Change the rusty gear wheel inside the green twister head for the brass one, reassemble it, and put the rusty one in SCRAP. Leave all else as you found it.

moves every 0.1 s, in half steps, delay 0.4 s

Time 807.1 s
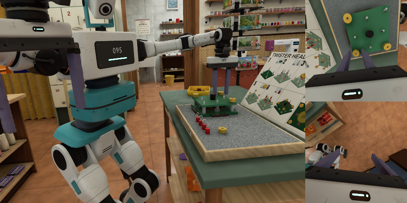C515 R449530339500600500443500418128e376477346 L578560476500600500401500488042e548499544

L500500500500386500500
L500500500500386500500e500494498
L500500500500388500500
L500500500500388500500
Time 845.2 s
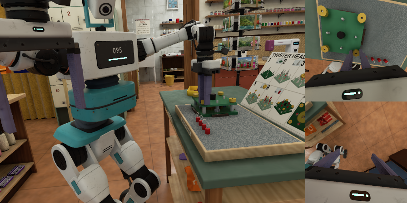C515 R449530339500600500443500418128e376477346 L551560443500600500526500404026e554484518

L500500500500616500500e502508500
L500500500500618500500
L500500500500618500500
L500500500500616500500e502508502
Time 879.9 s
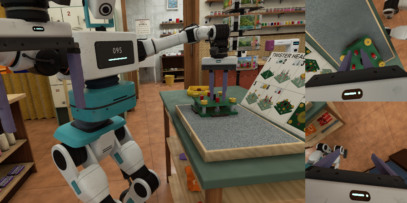C515 R449530339500600500443500418128e376477346 L565558447500600500407500537035e555488521

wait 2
L498484500
L498464500500500500540
L499436504500500500540e492470503
L496414512500500500540
L487410531500500500540
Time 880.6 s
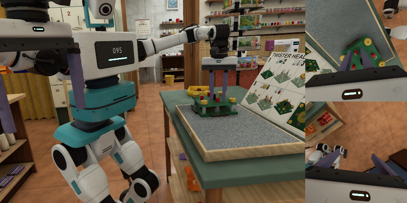C515 R449530339500600500443500418128e376477346 L565558447500600500407500537035e555488521

L480416552500500500540
L477422561500500500539
L477428559
L483446546
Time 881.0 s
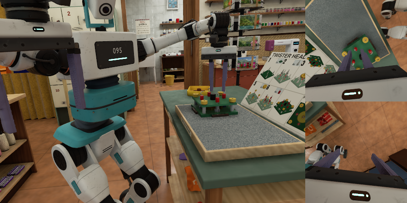C515 R449530339500600500443500418128e376477346 L565545448500600500407500538039e553483522

L490466529
L494484513
hold
hold
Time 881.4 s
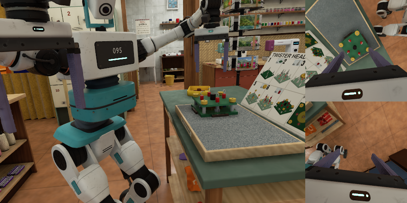C515 R449530339500600500443500418128e376477346 L560528460500600499407501538100e549479532

hold
hold
hold
hold
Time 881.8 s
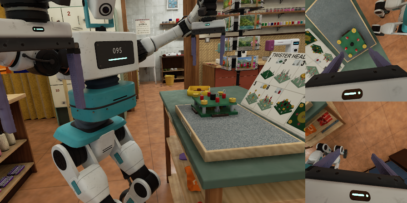C515 R449530339500600500443500418128e376477346 L559523464500600499407500538100e548478535

hold
hold
hold
hold
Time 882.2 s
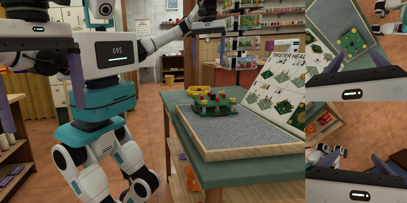C515 R449530339500600500443500418128e376477346 L559523464500600500407500538100e548478535

hold
hold
hold
hold
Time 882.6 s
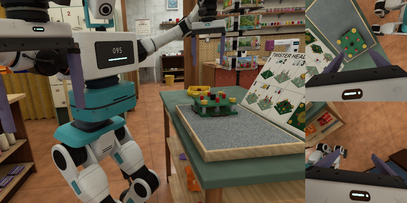C515 R449530339500600500443500418128e376477346 L559523464500600500407500538100e548478535

done
